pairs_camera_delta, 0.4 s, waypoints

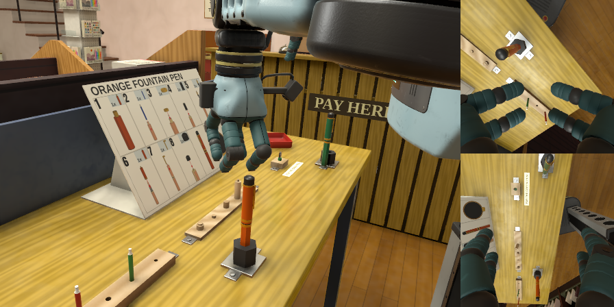R 210 -234 874, -4 94 34, 91 18 -38, 112, tips 19 -66 131, 19 66 131, -19 66 131, -19 -66 131. L 4 24 506, -4 94 34, 28 34 -90, 28, tips 19 22 109, 19 -22 110, -19 -22 109, -19 22 109. Base. Camera 397, 4 -94 -34

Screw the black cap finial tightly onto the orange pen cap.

done
